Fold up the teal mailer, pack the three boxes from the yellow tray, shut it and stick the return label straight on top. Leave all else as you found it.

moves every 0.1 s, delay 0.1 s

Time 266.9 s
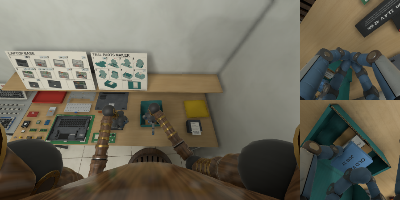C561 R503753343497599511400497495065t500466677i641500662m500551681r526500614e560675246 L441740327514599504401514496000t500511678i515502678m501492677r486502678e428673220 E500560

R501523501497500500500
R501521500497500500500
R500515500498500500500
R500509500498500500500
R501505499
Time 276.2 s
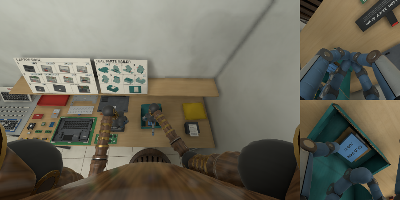C561 R504765344497600504400497495084t500456679i641500662m500559679r526500614e555675251 L441741327514599504401514496000t500511678i515502678m501492677r486502678e428673220 E500560

hold
hold
R506495486503500500500
R513490472505500499500
R522489465505500499500
R529491466504500500500
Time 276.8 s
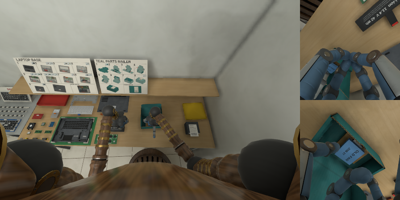C561 R509761334498599510400499495084t500456679i641500662m500559679r526500614e566675241 L441741327514599504401514496000t500511678i515502678m501492677r486502678e429673220 E500560

R540494475
R552497487
R561499497
R565499502498502501500
R564498501498510504500
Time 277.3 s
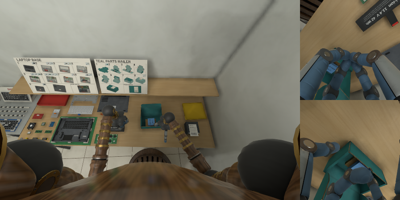C561 R538760329497599510400498496084t500456679i641500662m500559679r526500614e580672227 L440741327514599504401514496000t500511678i515502678m501492677r486502678e428673221 E500560

R561499498498520507500
R553499497497527510500
R542499498498528511500e500498489
R524499499499517506500
R507500499499505502500
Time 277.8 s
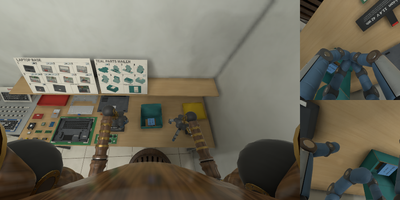C561 R562759329485598510409482537084t500456679i641500662m500559679r526500614e581670220 L440740327514599504401514496000t500511678i515502678m501492677r486502678e428673221 E500560

R500500499500501500500
hold
hold
R500499499
hold
hold
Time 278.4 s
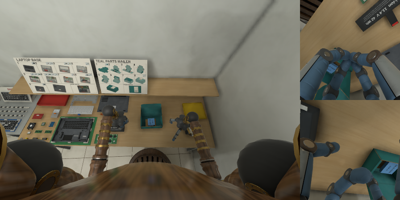C561 R563759328485598510409482537084t500456679i641500662m500559679r526500614e581670219 L440741327514599504401514496000t500511678i515502678m501492677r486502678e428673220 E500560

hold
R505500483503511502500t500505500i505500495m500494500r459500557 L510493504504496500500
R512500466506523505500t500511500m500489500r381500571 L521486509507491500500
R517500455509530507500t500511500m500488500r331500533 L530481511508488500500
R518500452511534509500t500512500m500488500 L534479514510487500500
R519501452513536510500t500510500m500488500 L536479516510486500500
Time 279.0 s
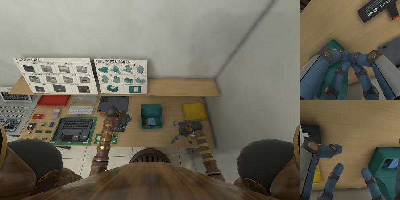C561 R569760312484595528435469569060t500468679i641500662m500548679r377500674e582661193 L452733333512598518403515481000t500511678i515502678m501492677r486502678e428672218 E500560

R518501454513535509500t500505500m500488500e478464436 L536481518508485500500
R518502455514534509500t500504500m500488500e479464445 L536482520507486500500
R520502457515532509500m500487500e474466452 L537483522505486499500
R519503462516526508500m500488500r499500499e481471464 L538485523503486499500
R516503470516518506500t500505498i505500496m500494497r501500501 L538486524500487499500
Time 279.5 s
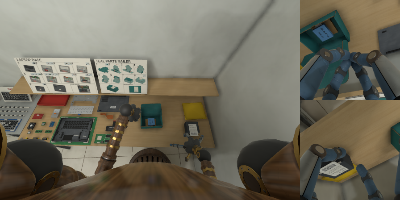C561 R580760290496581558490442581035t500475679i641500662m500530679r355500658e570643166 L473723346505595531412519456000t500511678i515502678m501492677r486502678e433674229 E500560

R517505481516511503500t500500501i505500495m500497499r499500500 L538487525498487498500
R519508491517506501500t500501500m500497499 L539488526498487498500
R522510500517503500500t500504498i501500499m500490497r504500503 L538490526498487499500
R524512507517501500500t500499500i504500496m500500501r501500500e558505527 L535491525497488499500
R525514512517500500500i503500497m500501501r498500498e547513536 L530492522496490498500
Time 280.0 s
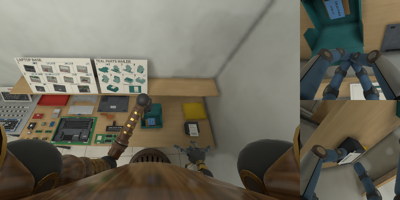C561 R590764286501562579501421562023t500479677i640500663m500522677r358500661e594639169 L492718358499596529425518437000t500511678i515502678m501492677r486502678e443675253 E500560

R524514516516499500500i505500496r497500497 L524494518497492498500
R522513517514499499500m500501501 L514496512498495499500
R519511516512499499500i508500493r495500496 L504497504
R513507511508500499500i505500496r495500496 L499498499500500499500
R504502504503500499500
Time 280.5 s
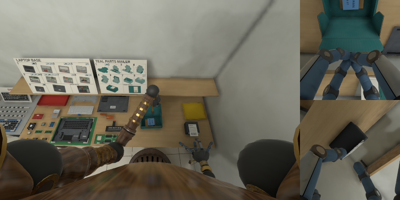C561 R603771295499538593500407538030t500475679i646500658m500525679r358500661e606648188 L500716365498597524432516428000t500511678i515502678m501492677r486502678e447673263 E500560

R500499500r496500496 L499499498
hold
hold
hold
hold
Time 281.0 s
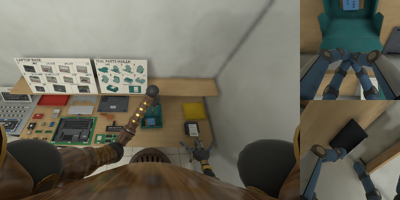C561 R603771296499538593500407538030t500475679i646500657m500525679r354500657e606649189 L501716365498597524432517428000t500511678i515502678m501492677r486502678e447673263 E500560

R498499500
hold
hold
hold
hold
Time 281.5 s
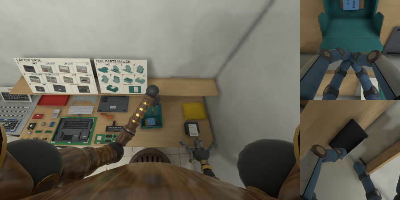C561 R603771296499538593500407538030t500475679i646500657m500525679r354500657e605649189 L501716365498597524432517428000t500511678i515502678m501492677r486502678e447673263 E500560

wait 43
R499501505 L499501500499500500500
R499502511 L498504501498500500500
R498503515 L498506502498500500500
R498503514 L498507502498500499500
R498502512 L499507501498500499500
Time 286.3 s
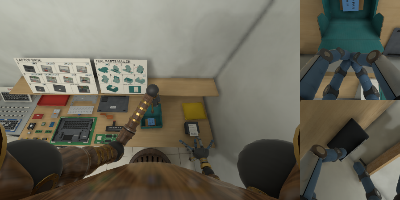C561 R602772302499537593500407537030t500475679i646500657m500525679r354500657e605651193 L501718366499598521432515428000t500511678i515502678m501492677r486502678e448673265 E500560

R499501509500501500500 L499508498498500500500
R500501507 L499506493500500500500
R499501506 L499504488502500500500
R499501504 L500504479503500500500
R499501503 L500506472504500500500
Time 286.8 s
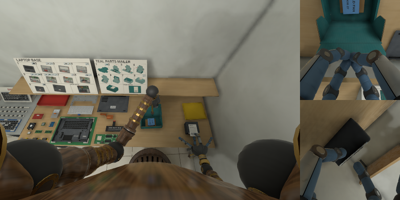C561 R603773306500537593500407537030t500475679i646500657m500525679r354500657e604653195 L501721363499598521432515428000t500511678i515502678m501492677r486502678e446674260 E500560

L500508473506500500500
L500510477508500500500
L500513480511500500500
L499516481512500501500
L499520482511500501500
